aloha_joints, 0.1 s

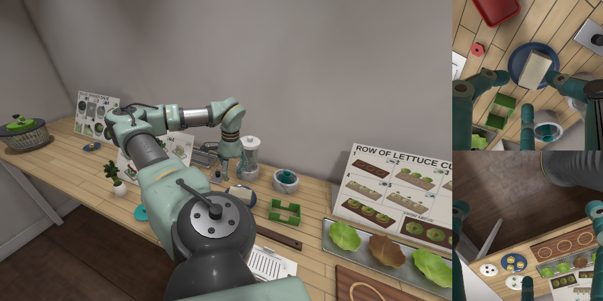R joints -29 134 58 109 -86 115 104, 372 -255 1303, 0 0 -100, 0 100 0, 142, tips 0 -82 147, 71 41 147, -71 41 147. L joints 84 124 -86 118 -121 106 79, 141 598 1044, 1 1 -100, -48 88 0, 50, tips 0 33 146, 29 -17 146, -28 -16 146. Torso joints 443. Base. Head 80 34. Camera 37 89 1497, 14 81 -56, 99 -17 0
[1.474, 2.158, -1.493, 2.055, -2.119, 1.856, 1.375, 0.35, 0.000, 0.033, 0.146, 0.029, -0.017, 0.146, -0.028, -0.016, 0.146, -0.500, 2.339, 1.015, 1.898, -1.505, 2.014, 1.816, 1.00, 0.000, -0.082, 0.147, 0.071, 0.041, 0.147, -0.071, 0.041, 0.147, 0.443, 0.000, 0.000, 0.000, 1.399, 0.599]

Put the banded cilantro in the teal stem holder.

[1.463, 2.192, -1.470, 2.058, -2.112, 1.886, 1.332, 0.35, 0.000, 0.033, 0.146, 0.029, -0.017, 0.146, -0.028, -0.016, 0.146, -0.499, 2.342, 1.014, 1.892, -1.505, 2.017, 1.811, 1.00, 0.000, -0.082, 0.147, 0.071, 0.041, 0.147, -0.071, 0.041, 0.147, 0.442, 0.000, 0.000, 0.000, 1.397, 0.600]
